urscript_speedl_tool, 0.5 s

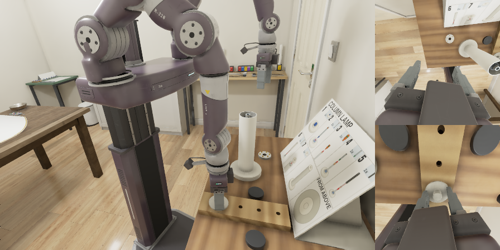R 57 506 483, 1 100 0, -7 0 -100, 46. L 301 233 834, -1 100 0, -56 0 -83, 82. Base. Camera 547, -4 43 90, 100 9 0

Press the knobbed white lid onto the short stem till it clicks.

speedl(in_tool([0.001, 0.001, -0.011, 0.00, 0.00, 0.00]), a=5) # right
rq_move(255) # right
speedl(in_tool([0.000, 0.000, 0.000, 0.00, 0.00, 0.00]), a=5) # left
rq_move(31) # left
set_base([0.000, 0.000, 0.000])
